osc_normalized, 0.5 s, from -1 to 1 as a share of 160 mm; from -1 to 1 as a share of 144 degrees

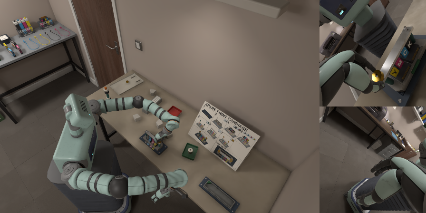R 522 -309 180, 0 1 -100, -95 -30 0, 63, tips 13 2 105, 18 77 106, 3 77 105. L 515 99 100, 0 0 -100, 91 41 0, 17, tips 13 -19 104, 13 -60 105, 5 -37 62. Base. Camera 520 -668 1314, 0 67 -74, 100 -2 -1

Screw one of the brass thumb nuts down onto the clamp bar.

[0.000, 0.000, 0.000, 0.000, 0.000, 0.000, -0.56, 0.000, 0.000, 0.000, 0.000, 0.000, 0.000, 0.000, 0.000, 0.000, -0.002, 0.005, 0.000, 0.000, 0.001, -0.003, 0.75, 0.001, -0.021, -0.004, 0.001, 0.021, -0.005, 0.000, 0.000, 0.000, 0.000, 0.000, 0.000]
